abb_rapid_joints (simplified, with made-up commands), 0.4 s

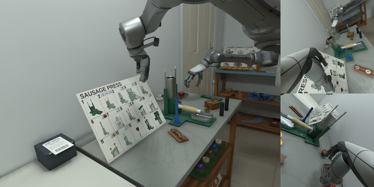R joints 51 41 -54 105 61 -53 -12, 665 -48 864, 23 5 -97, 27 96 11, 64, tips 12 11 134, 26 91 136, 7 90 136, -11 43 71. L joints 78 115 -84 124 122 -43 -30, 471 466 1023, 0 0 -100, -71 70 0, 20, tips 16 -25 122, 17 -76 123, 7 -47 80, -11 -43 71. Torso joints 691. Base. Camera -173 886 1202, 82 -49 -30, -53 -84 -7
T_ROB_R: MoveAbsJ [50.5,41.0,-53.9,105.3,61.1,-52.7,-11.7], v10, fine, tool0;
T_ROB_R: g_MoveTo 63.5;
T_ROB_R: Set_thumb [12.1,10.8,134.0];
T_ROB_R: Set_index [26.1,90.7,135.8];
T_ROB_R: Set_middle [7.1,90.3,135.5];
T_ROB_R: Set_ring [-10.8,43.3,71.2];
T_ROB_L: MoveAbsJ [78.3,114.8,-84.3,124.2,121.5,-42.8,-30.1], v10, fine, tool0;
T_ROB_L: g_MoveTo 19.6;
T_ROB_L: Set_thumb [15.6,-25.4,121.7];
T_ROB_L: Set_index [17.3,-75.9,123.4];
T_ROB_L: Set_middle [6.7,-46.6,80.0];
T_ROB_L: Set_ring [-10.7,-43.2,71.4];
Set_torso [691.3];
Set_base [0.0,0.0,0.0];

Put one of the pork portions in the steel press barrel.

T_ROB_R: MoveAbsJ [57.4,34.6,-53.3,81.8,69.6,-54.0,-14.5], v300, fine, tool0;
T_ROB_R: g_MoveTo 64.2;
T_ROB_R: Set_thumb [12.2,10.9,134.0];
T_ROB_R: Set_index [26.1,90.9,135.8];
T_ROB_R: Set_middle [7.1,90.5,135.6];
T_ROB_R: Set_ring [-10.7,43.3,71.3];
T_ROB_L: MoveAbsJ [78.3,114.9,-84.3,124.2,121.6,-42.8,-30.2], v10, fine, tool0;
T_ROB_L: g_MoveTo 19.3;
T_ROB_L: Set_index [17.3,-76.0,123.4];
T_ROB_L: Set_middle [6.7,-46.6,80.1];
T_ROB_L: Set_ring [-10.6,-43.2,71.5];
Set_base [-0.1,0.2,0.0];
